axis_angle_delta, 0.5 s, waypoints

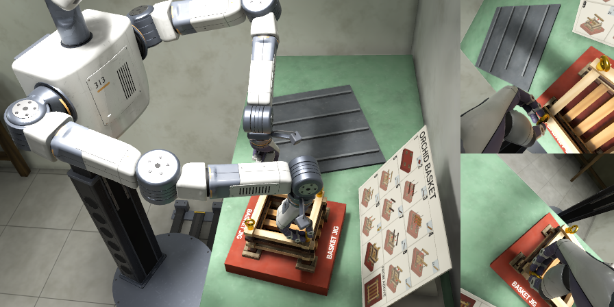R 669 -26 177, 41 23 -88, -83 -31 -47, 5, tips 16 38 123, 23 57 124, 6 58 124, -10 41 59, -22 41 54. L 485 106 177, -3 -47 -88, 8 -88 47, 7, tips 15 -35 123, 23 -60 125, 6 -55 123, -10 -40 58, -21 -40 53. Base. Camera 968 -679 1198, -43 57 -70, 86 49 -12

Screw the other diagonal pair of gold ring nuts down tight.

right position: -0.5 0.5 0.0; rotation: 0.01 0.00 -1.00 62.7; gripper: 0.7; thumb: -0.1 -0.1 0.1; index: 0.0 0.1 0.1; middle: 0.0 0.1 0.0; ring: 0.0 0.0 0.1; little: 0.1 -0.1 0.1
left position: 0.6 0.4 0.0; rotation: 0.00 0.00 -1.00 62.2; gripper: 0.7; thumb: 0.1 -0.2 0.0; index: 0.0 0.2 0.0; middle: 0.0 -0.4 0.2; ring: 0.0 -0.2 0.1; little: 0.0 -0.1 0.1
base: 0.0 0.0 0.0
